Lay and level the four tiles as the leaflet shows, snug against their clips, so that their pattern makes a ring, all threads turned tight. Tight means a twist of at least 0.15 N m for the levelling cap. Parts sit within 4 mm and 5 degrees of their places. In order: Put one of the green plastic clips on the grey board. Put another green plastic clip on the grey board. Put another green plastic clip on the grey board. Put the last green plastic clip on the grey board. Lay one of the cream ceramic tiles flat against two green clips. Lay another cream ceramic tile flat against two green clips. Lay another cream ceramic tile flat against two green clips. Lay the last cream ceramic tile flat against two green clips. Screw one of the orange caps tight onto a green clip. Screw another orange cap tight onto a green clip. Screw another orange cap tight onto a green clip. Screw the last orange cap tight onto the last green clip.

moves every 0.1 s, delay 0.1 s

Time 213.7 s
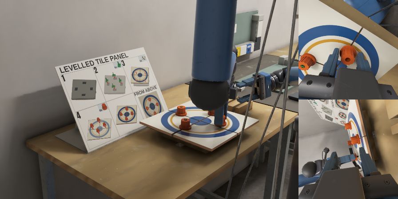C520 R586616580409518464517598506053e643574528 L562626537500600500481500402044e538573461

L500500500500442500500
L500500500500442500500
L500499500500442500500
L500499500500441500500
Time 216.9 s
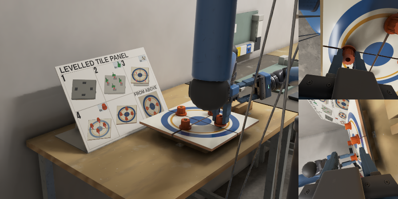C520 R586616581408518464517598506053e643574528 L562626537500600501442500582028e538573461

L499500499499558500500
L499500499499559500500
L499500499500559501500
L499500499500559501500
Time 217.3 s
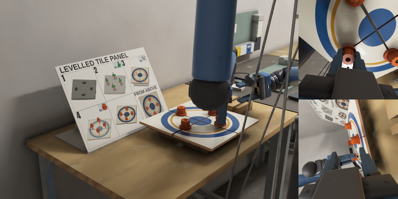C520 R586616581409518464517598506053e643574528 L562626537500600501526499596028e538573461

L499500499499559501500
L499500500499559501500
L499500500500559500500
L499500500500559500500
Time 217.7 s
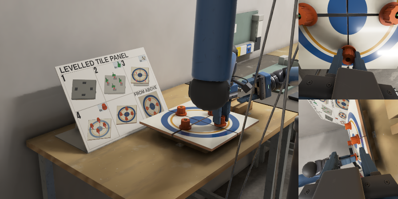C520 R586616580409518464517598506053e643574528 L562626537500600500592500539028e538573461

L500500500500558501500
L500500500500558501500
L500500500500559500500
L500500500500559500500
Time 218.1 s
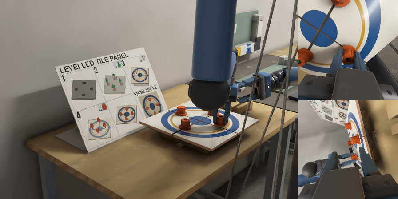C520 R586616580409518464517598506053e643574528 L562627537500600500588500452028e538573461

L499500500500558501500
L499500500500558501500
L500500499500558500500
L500500499500558500500
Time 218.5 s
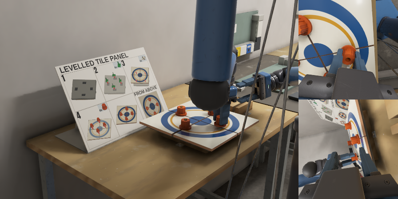C520 R586616580409518464517598506053e643574528 L562627537500600500519500402028e538573461

L500500500500559500500
L500500500500559501500
L500500499500558501500
L499500499500558500500
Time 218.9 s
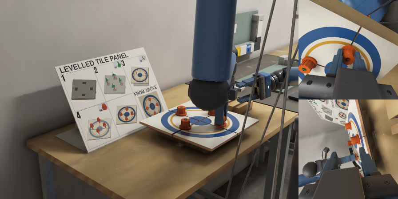C520 R586616580409518464517598506053e643574528 L562627537500600501435500424028e538573461

L499500499499559500500
L500500499499558501500
L500500499500555501516
L499500499500535500500
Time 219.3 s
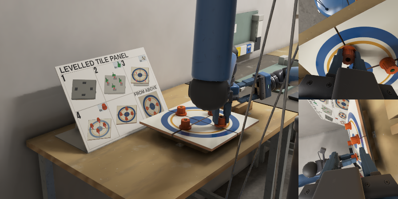C520 R586616581409518464517598506053e643574528 L562627537500600501400500501028e537573461

L499500499499509500500
L500500500500478500500
L500500500500453500500
L500500500500443500500
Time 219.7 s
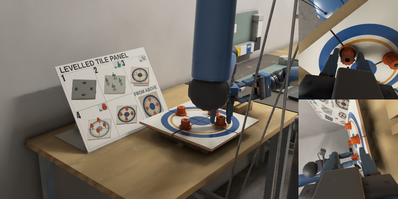C520 R586616580409518464517598506053e643574528 L561627537500600500403500476044e538573461

L500499500500442500500
L500499500500442500500
L500500500500441500500
L500500500500441500500
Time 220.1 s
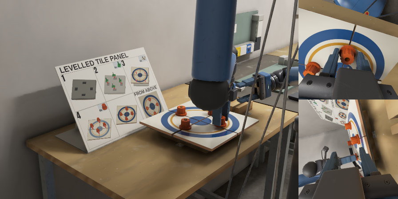C520 R586616580409518464517598506053e643574528 L562627537500600500458500409044e538573461

L500500500500442500500
L500500500500442500500
L500500500500442500500
L500499500500441500500
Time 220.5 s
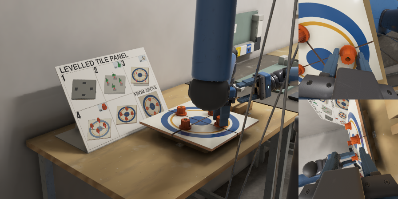C520 R586616580409518464517598506053e643574528 L561627537500600500545500411044e538573461

L500499500500441500500
L500500500500442500500
L500500500500442500500
L500500500500442500500
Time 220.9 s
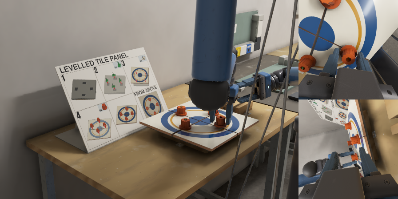C520 R586616580409518464517598506053e643574528 L561627537500600500598500480044e538573461

L500500500500442500500
L500500500500441500500
L500500500500441500500
L500500500500442500500
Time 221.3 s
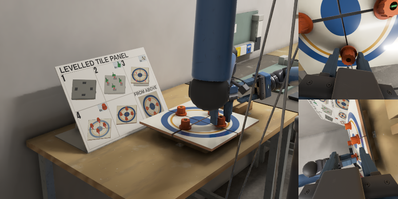C520 R586616580409518464517598506053e643574528 L561627537500600500577500564044e538573461

L500499500500442500500
L500499499500442500500
L500500499501441500500
L501500500501441500500
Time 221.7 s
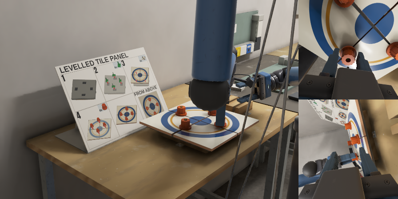C520 R586616580409518464517598506053e643574528 L561627537500600500498500600044e538573461

L501500500500442500460
L500500500500442500460
L500500500500446500460
L500499500500467500500
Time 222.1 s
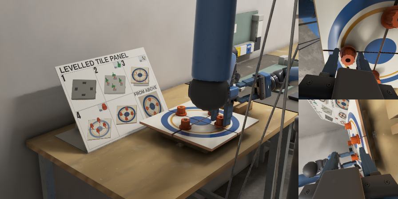C520 R586616580409518464517598506053e643574528 L562627537500600500423500563039e538573461

L500499500500488500461
hold
L500500500
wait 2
L500500500500525500500
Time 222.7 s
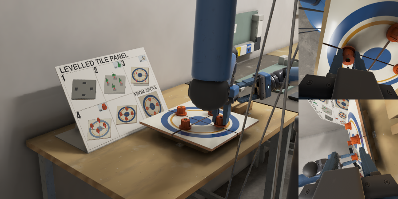C520 R586616580409518464517598506053e643574528 L562627537500600500416500555027e538573461

L500500500500550500500
L500500500500558500500
L500500500500558500500
L500500500500558500500
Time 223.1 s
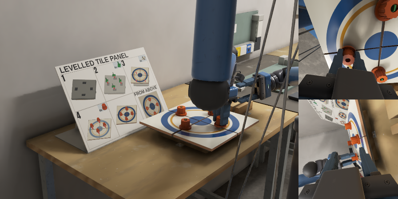C520 R586616580409518464517598506053e643574528 L562627537500600500472500596027e538573461

L500500499500558500500
L500500499500558500500
L500500499499559501500
L500500499499559501500
